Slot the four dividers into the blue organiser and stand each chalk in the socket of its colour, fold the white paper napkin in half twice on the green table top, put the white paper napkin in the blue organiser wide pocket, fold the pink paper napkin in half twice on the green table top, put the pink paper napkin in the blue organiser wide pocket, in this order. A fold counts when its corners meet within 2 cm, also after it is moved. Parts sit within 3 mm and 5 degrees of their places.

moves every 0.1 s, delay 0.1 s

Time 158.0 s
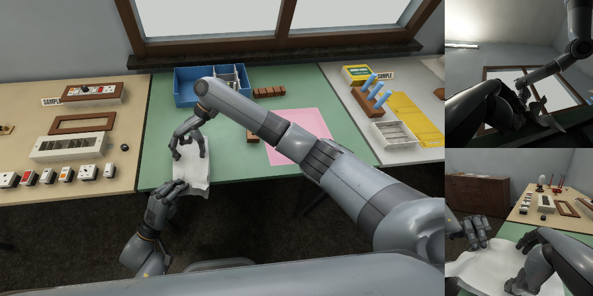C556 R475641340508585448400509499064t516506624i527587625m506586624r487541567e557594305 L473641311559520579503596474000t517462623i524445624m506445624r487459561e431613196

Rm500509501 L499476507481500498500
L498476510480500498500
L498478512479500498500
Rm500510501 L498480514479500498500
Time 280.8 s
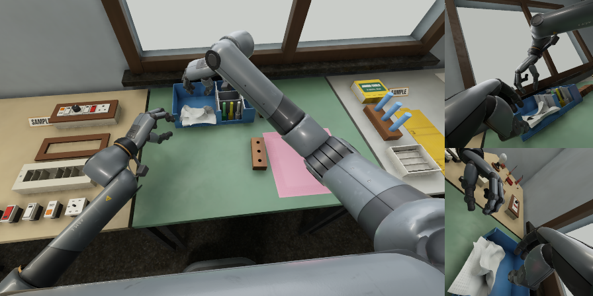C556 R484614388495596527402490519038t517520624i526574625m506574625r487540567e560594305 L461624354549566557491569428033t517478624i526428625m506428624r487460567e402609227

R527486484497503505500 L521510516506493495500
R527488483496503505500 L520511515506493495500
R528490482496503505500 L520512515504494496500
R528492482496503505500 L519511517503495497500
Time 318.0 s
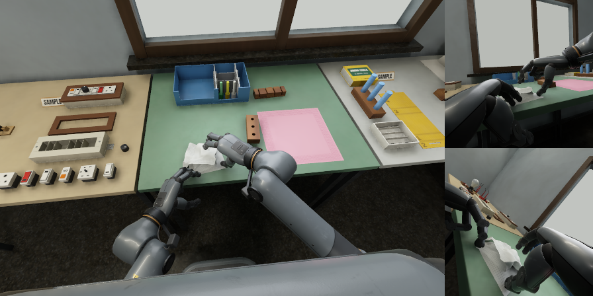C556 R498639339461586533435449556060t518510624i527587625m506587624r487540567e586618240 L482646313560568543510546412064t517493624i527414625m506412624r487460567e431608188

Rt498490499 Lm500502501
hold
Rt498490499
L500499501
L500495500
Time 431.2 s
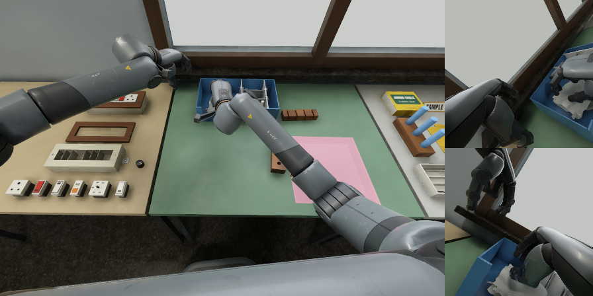C556 R495631399483579559501440580020t517529623i525565625m506565624r487541566e567610286 L464614402511597521457524413064t517493624i527413624m506413625r487460567e403563294

R502490499
R501494499
R500498500
hold
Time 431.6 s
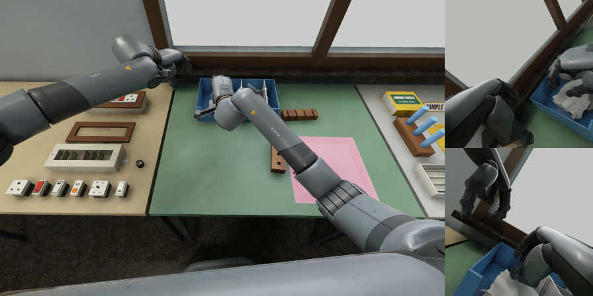C556 R495626399483579559501440580020t517529623i525565625m506565624r487541566e568610287 L464614402511597521457524413064t517493624i527413624m506413625r487460567e403563294

hold
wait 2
R501492498t500494500i501506500m500506500 L497504493502502496500
R502485496t500488500i501511500m500511500e496505493 L494508486504504492500
R500480494t500484500i502516500m500516500e474517479 L491511482505505490500
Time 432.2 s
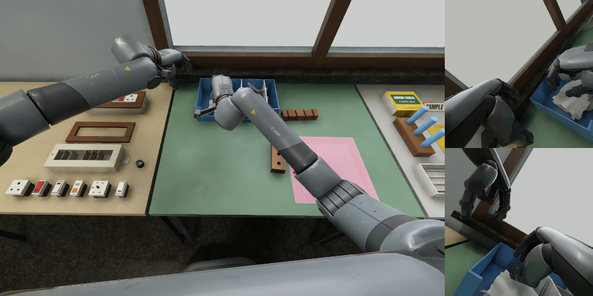C556 R495625398483579559501440580022t517528623i525566625m506566624r487541566e568609287 L464615401513597522456526414064t517493624i527413624m506413625r487460567e402563292

R502483495499500500500t500483500i502517500m500517500e449525463 L487509479507505489500
R505491498499501500500e456518470 L474507468513504486500
R505498499e480507487 L466503462517503485500
Re496501497 L477502473511502491500
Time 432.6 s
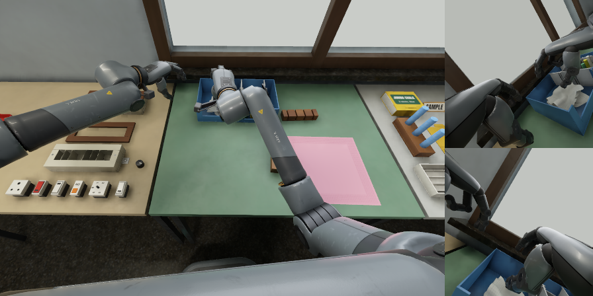C556 R496619397482579558502441581060t517509624i527585625m506585624r487541566e554617276 L459618391531589533457544421064t517493624i527413624m506413625r487460567e391569279

L493500490
R502502501
L502501501500500500500
R500500500
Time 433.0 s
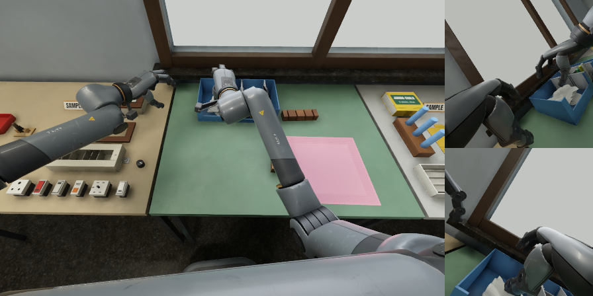C556 R497619397483579559502441581064t517507623i527587625m506587624r487541566e553617275 L453618384538583541459554427064t517493624i527413624m506413625r487460567e386574270

hold
R499499499 L499500500
hold
R504499495503500500500e506503495 L498503491498498497500
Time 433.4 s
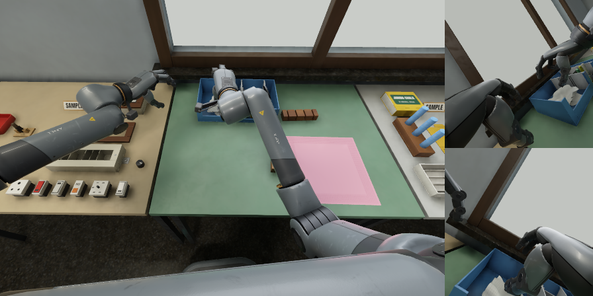C556 R497619397483579559502441581064t517507623i527587625m506587624r487541566e553617275 L453618385538583541459555427064t517493624i527413624m506413625r487460567e387574270

R510497486507500500500e518507486 L494508475496496493500
R517495475511500500500e529509476 L489510458494493491500
R521494468515500500500e534509468 L484507446492491490500
R524494465516500500500e533507462 L484501442491488496500
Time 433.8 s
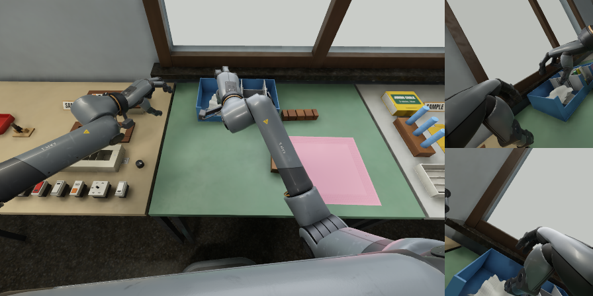C556 R501618391483574566502434575064t517507623i527587625m506587624r487541566e560619269 L451620375543582539468554422064t517493624i527413624m506413625r487460567e385581258

R525494464517500500500e522507453 L485493445490486506500
R525494465517500500500e511506449 L487485456491484514500
R525495467517500499500e503504447 L489479468492484519500
R524494477516500493500e503501460 L490477479493486519500e494490498
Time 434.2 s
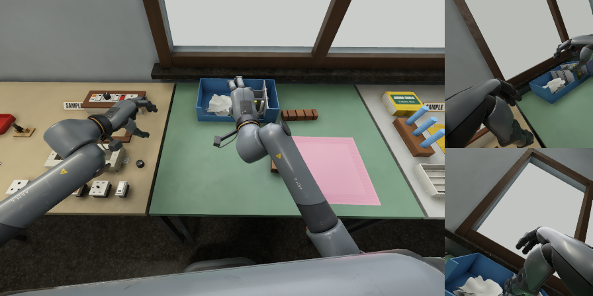C556 R511615377483555582502417556064t517507623i527587625m506587624r487541566e570623251 L444618353531588536483542411064t517493624i527413624m506413625r487460567e383588235

R522492490514499483500e510498479 L490479485495488516500e492486506
R522489498515498473500 L493485491497492510500e495490506
R524487498517498467500 L497493496498497505500e498496504
R523484496519497463500 Le500499502
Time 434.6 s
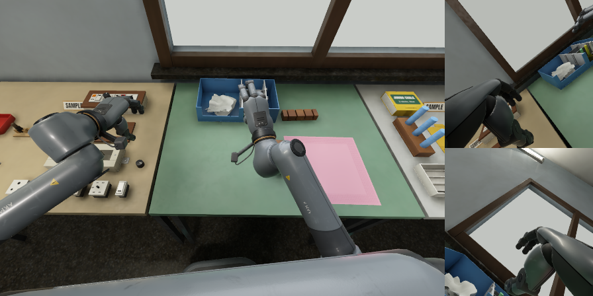C556 R521610371491538592480409536064t517507623i527587625m506587624r487541566e575622239 L439610345505595532491532406064t517493624i527413624m506413625r487460567e381584234

R520482495520496461500
R517483494521495460500
R514486492520494461500e489503491
R510487490519492460500
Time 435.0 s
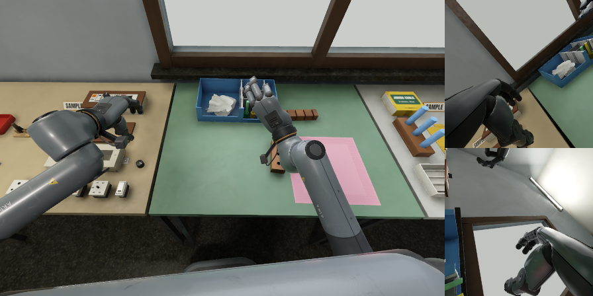C556 R530602369499512599430429507064t517507623i527587625m506587624r487541566e575621235 L439609345503595531491531405064t517493624i527413624m506413625r487460567e381584235

R508488489519490460500
R507491489518489461500
R504495488516488461500
R504498488514486460500
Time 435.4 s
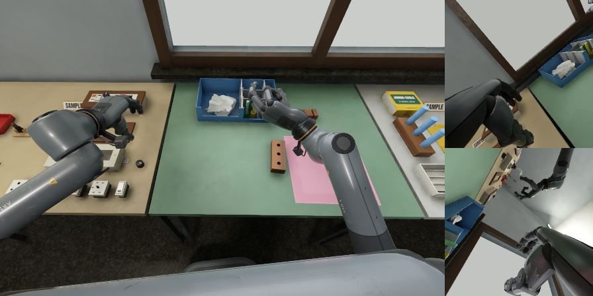C556 R533597364484487598403481482064t517507623i527587625m506587624r487541566e585618236 L439609345503595531491531405064t517493624i527413624m506413625r487460567e381584235

R507501488511486459500
R514506489504487458500
R520510491497490458500
R526511495485500467500
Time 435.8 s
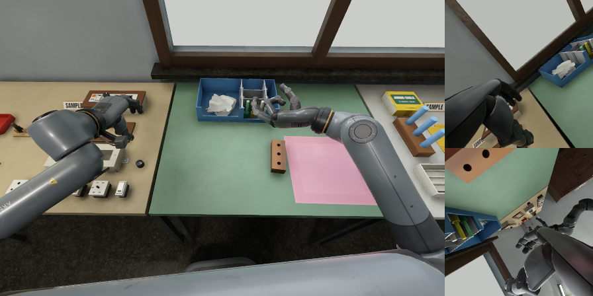C556 R536597359457491590417543464064t517507623i527587625m506587624r487541566e605607242 L439609345503595531491531405064t517493624i527413624m506413625r487460567e381584235

R530510501474514480500
R527509504470524495500
R520508504470530507500
R512507503472532514500
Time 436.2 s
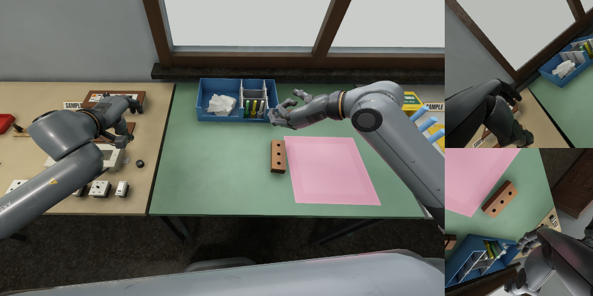C556 R549603359472533590427555458064t517507623i527587625m506587624r487541566e616593250 L439609345503595531491531405064t517493624i527413624m506413625r487460567e381584235

R506506502473533519500
R501505500475532522500e486517506
R498505500476531524500e483520504
R495504500476530525500e482519504
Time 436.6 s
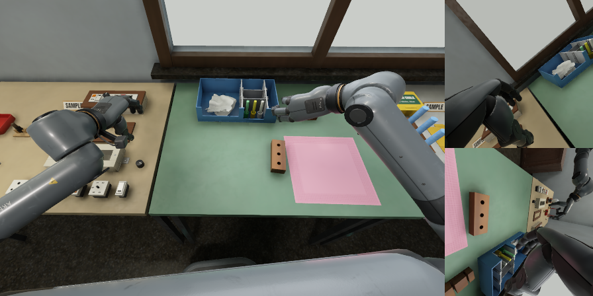C556 R553606359500564577403520484064t517507623i527587625m506587624r487541566e613597253 L439609345503595531491531405064t517493624i527413624m506413625r487460567e381584235

R493504500476529526500e481518504
R491503500477527525500e480518503
R489501501479525524500
R489500501481523522500
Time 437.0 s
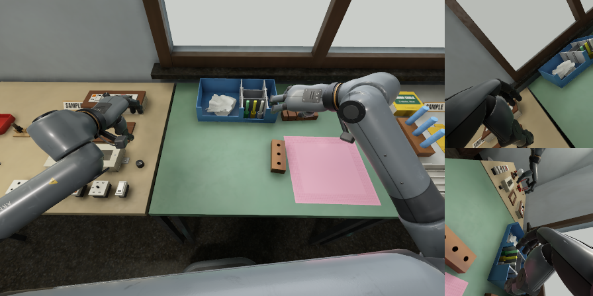C556 R550609358500587549405485526064t517507623i527587625m506587624r487541566e605605255 L439609345503595531491531405064t517493624i527413624m506413625r487460567e381584235

R490500501483520520500
R491499501486516517500
R493498501489513514500
R495499501492509510500
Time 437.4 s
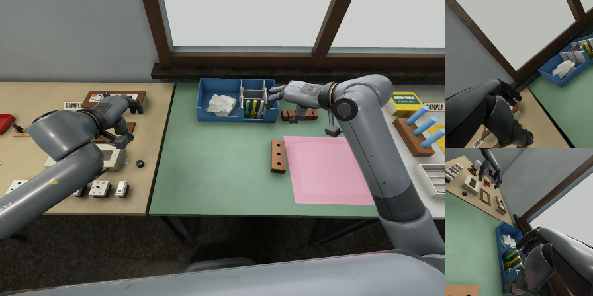C556 R545610358484595528424470558064t517507623i527587625m506587624r487541566e597611256 L439610345503595531491531405064t517493624i527413624m506413625r487460567e381584235

hold
hold
hold
hold
hold
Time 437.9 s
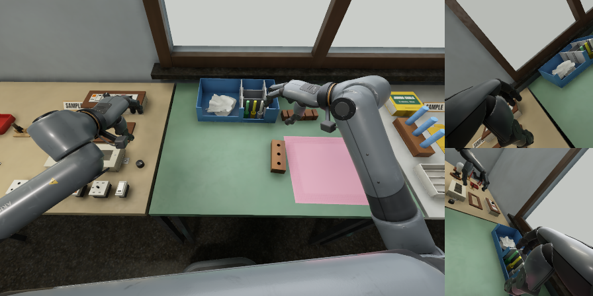C556 R544609358478595523432468566064t517507623i527587625m506587624r487541566e595612256 L439610345503595531491531405064t517493624i527413624m506413625r487460567e381584235

R499500499
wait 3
B500500502
B500500508
B500500517
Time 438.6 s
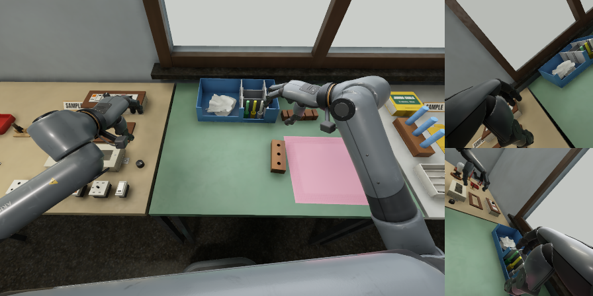C556 R544609358478595523432468566064t517507623i527587625m506587624r487541566e595612256 L439610345503595531491531405064t517493624i527413624m506413625r487460567e381584235

B500500527
L499500500 B500500536
B500500543
R499500500 L499500500 B500500549
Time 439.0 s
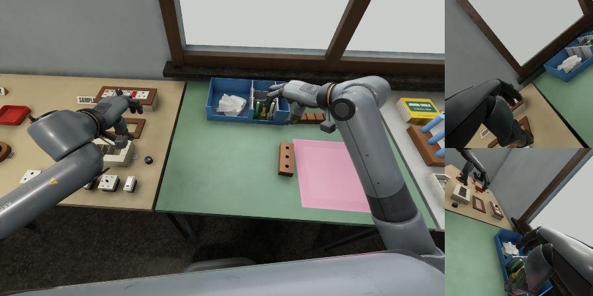C556 R544609358478595523432468566064t517507623i527587625m506587624r487541566e595612256 L439610345503595531491531405064t517493624i527413624m506413625r487460567e381584235

L499500499 B500500556
R499499500 B500500563
B500500568
B500500573
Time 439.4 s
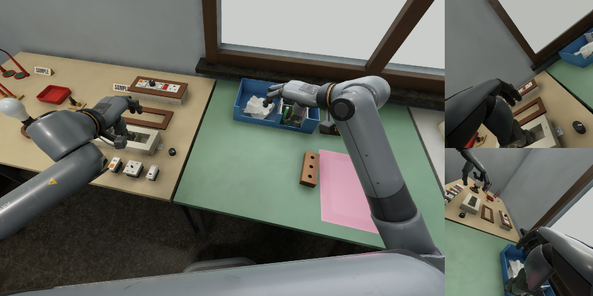C556 R543609358478595523432468566064t517507623i527587625m506587624r487541566e595612256 L438610344503595531491531405064t517493624i527413624m506413625r487460567e381584234

L500500500500499500500 B500500577
R500500500 B501500581
R499500500 B501500582
L499500500 B500500585
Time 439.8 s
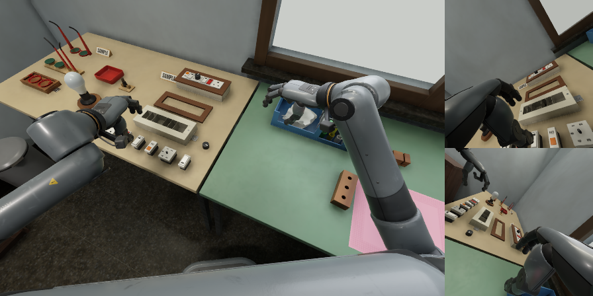C556 R543609358478595523432468566064t517507623i527587625m506587624r487541566e595612257 L439610344503595531492531405064t517493624i527413624m506413625r487460567e381584235

B500500586
B500500584
B500500582
B500500581
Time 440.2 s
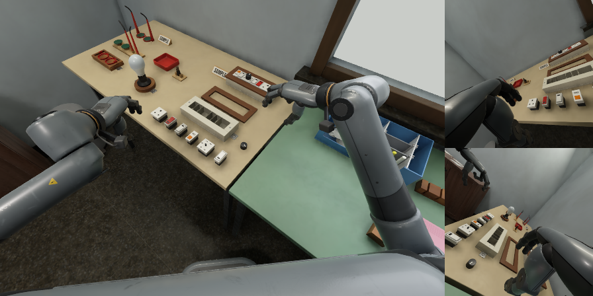C556 R543609358478595523432468566064t517507623i527587625m506587624r487541566e595612257 L438610344503595531492531405064t517493624i527413624m506413625r487460567e381584234

B501500578
B501500574
B500500569
B500500563
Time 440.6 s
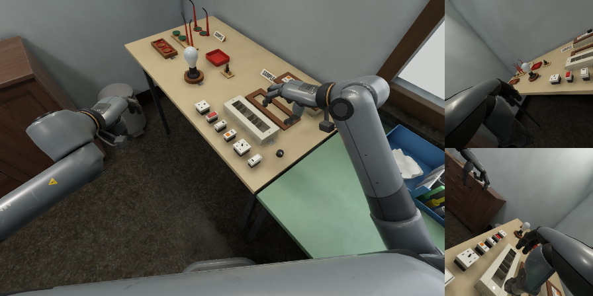C556 R543609358478595523432468566064t517507623i527587625m506587624r487541566e595612257 L438610344503595531492531405064t517493624i527413624m506413625r487460567e381584234

R501500499 L501499499 B500500557
B500500551
R501500500 B500500543
L501500500 B500500535
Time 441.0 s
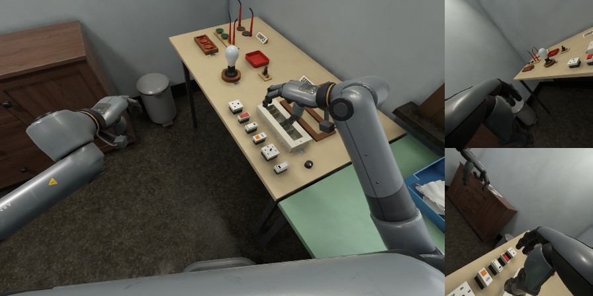C556 R543609358478595523432468566064t517507623i527587625m506587624r487541566e595612257 L438610344503595531492531405064t517493624i527413624m506413625r487460567e381584234

B500500527
R501500500 B500500519
L501500501 B500500510
R502500500 L501500501500501500500 B499500503
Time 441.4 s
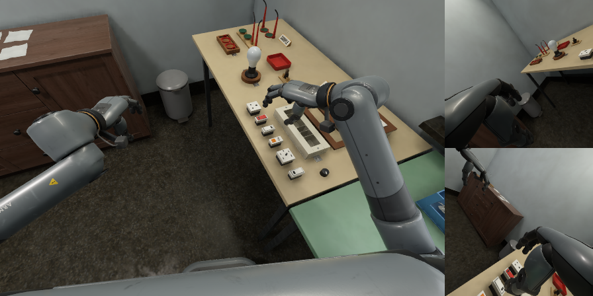C556 R543609358478595523432468566064t517507623i527587625m506587624r487541566e595612257 L439610344503595531492531405064t517493624i527413624m506413625r487460567e381584234

B492500500
B482500499
B471500499
B461500498
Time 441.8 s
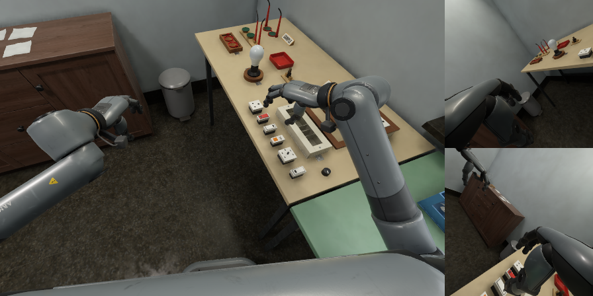C556 R544610357478595523432468566064t517507623i527587625m506587624r487541566e595612255 L439610344503595531491531405064t517493624i527413624m506413625r487460567e381584233

B453500498
R500499498 B446500498
L501499499 B441500499
B435500499
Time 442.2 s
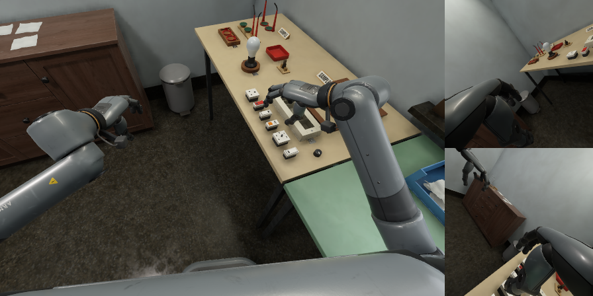C556 R544609357478595523432468566064t517507623i527587625m506587624r487541566e595612256 L439610344503595531491531405064t517493624i527413624m506413625r487460567e381584234

B432500500
B431500500
B432500500
B433500500
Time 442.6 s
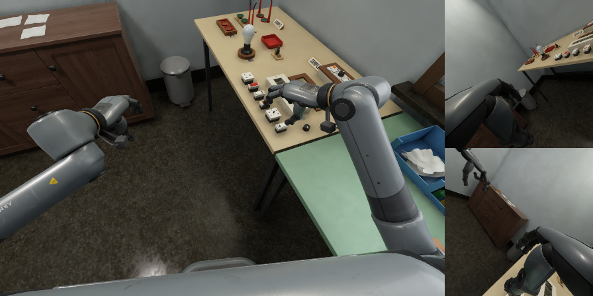C556 R544609358478595523432468566064t517507623i527587625m506587624r487541566e595612257 L439609345503595531491531405064t517493624i527413624m506413625r487460567e381584235

B437500500
B442500500
B449500500
B457500500
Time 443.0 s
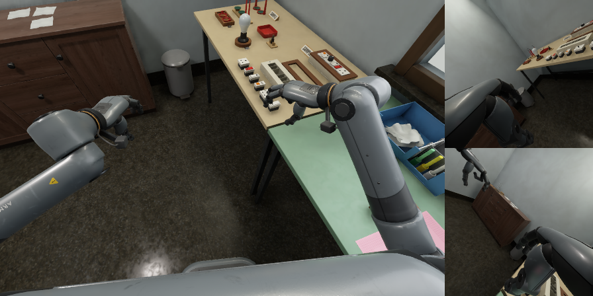C556 R544609358478595524432468566064t517507623i527587625m506587624r487541566e595612257 L439609345503595531491531406064t517493624i527413624m506413625r487460567e381584235

B465500500
B474500500
B485500500
B495500499
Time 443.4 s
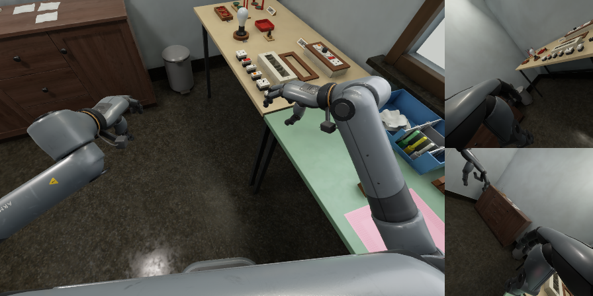C556 R544609358478595524432468566064t517507623i527587625m506587624r487541566e595612257 L439609345503595531491532406064t517493624i527413624m506413625r487460567e381584235

B500500495
B501500488
B500500479
R501499498 B500500471
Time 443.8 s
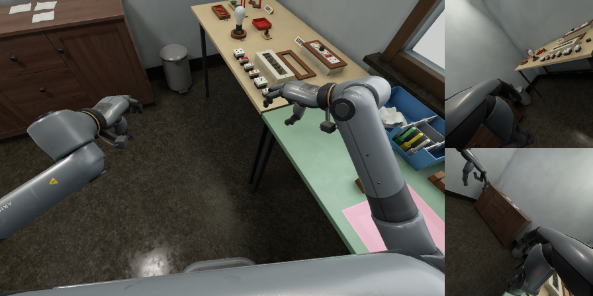C556 R544609357478595523432468566064t517507623i527587625m506587624r487541566e595612256 L439610344503595531491531405064t517493624i527413624m506413625r487460567e382584234

L501499499 B500500463
R501500500 L501500501 B500500456
B500500449
R501500500 B500500442
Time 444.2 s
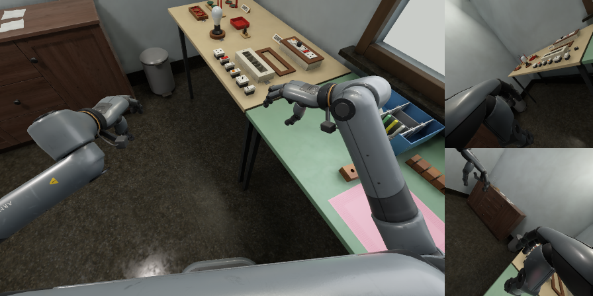C556 R544609357478595523432468566064t517507623i527587625m506587624r487541566e595612256 L439610345503595531491531405064t517493624i527413624m506413625r487460567e381584235

B500500437
L501499500 B500500432
R501500500 B500500428
B500500423
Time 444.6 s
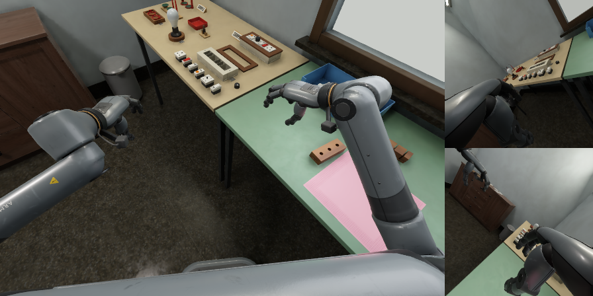C556 R544609357478595523432468566064t517507623i527587625m506587624r487541566e595612256 L439609345503595531491531405064t517493624i527413624m506413625r487460567e381584235

L501500500 B500500419
B500500416
B500500415
B500500415
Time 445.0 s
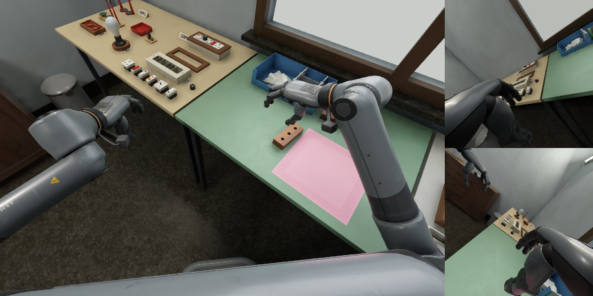C556 R544609357478595523432468566064t517507623i527587625m506587624r487541566e595612256 L439610345503595531491531405064t517493624i527413624m506413625r487460567e381584235

B500500415
B500500416
B499500417
B499500419
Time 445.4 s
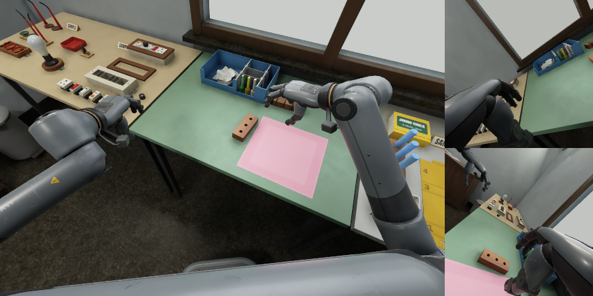C556 R544609357478595523432468566064t517507623i527587625m506587624r487541566e595612256 L439610345503595531491531405064t517493624i527413624m506413625r487460567e381584235

B500500422
B500500426
B500500431
B500500436
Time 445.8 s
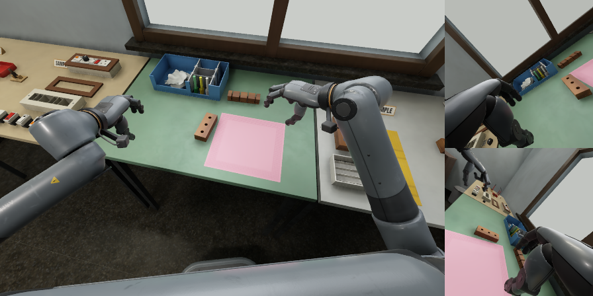C556 R544609357478595523432468566064t517507623i527587625m506587624r487541566e595612256 L439609345503595531491531405064t517493624i527413624m506413625r487460567e381584235

L499500499 B500500442
B500500449
B500500456
R499500500 B500500463
